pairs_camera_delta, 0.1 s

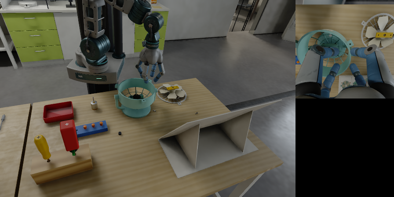R 8 -108 896, -7 78 63, 91 31 -28, 48, tips 0 -34 158, 33 0 157, 0 33 157, -33 0 157. Base. Camera 654, 8 -78 -62

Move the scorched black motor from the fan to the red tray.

position x=-40 y=+12 z=-27 rotation rx=-0.1 ry=-0.2 rz=+0.3 grip=+1 thumb thumb_x=+0 thumb_y=+0 thumb_z=+0 index index_x=+0 index_y=+0 index_z=+0 middle middle_x=+0 middle_y=+0 middle_z=+0 ring ring_x=+0 ring_y=+0 ring_z=+0 | base forward=+0 left=+0 turn_left=+0.0
